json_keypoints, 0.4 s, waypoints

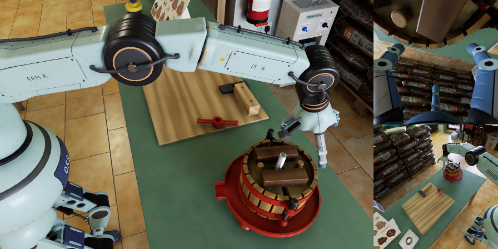R 750 -185 921, 31 -1 -95, 26 96 7, 135, tips 0 -75 147, 65 37 147, -65 38 147. Base. Camera 319 -538 1491, 16 65 -74, 96 -28 -3
{"arm": {"points": [713.3, -183.5, 1035.4, 730.2, -259.4, 915.7, 770.5, -110.6, 926.9], "thumb": [0.0, -75.1, 146.9], "index": [65.3, 37.3, 146.7], "middle": [-65.4, 37.7, 146.7]}, "base": [0.0, 0.0, 0.000]}

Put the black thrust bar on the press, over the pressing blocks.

{"arm": {"points": [707.3, -182.7, 1026.7, 724.2, -258.7, 907.0, 764.6, -109.6, 918.2], "index": [65.7, 37.4, 146.6], "middle": [-65.8, 37.6, 146.4]}, "base": [0.0, -0.1, 0.000]}
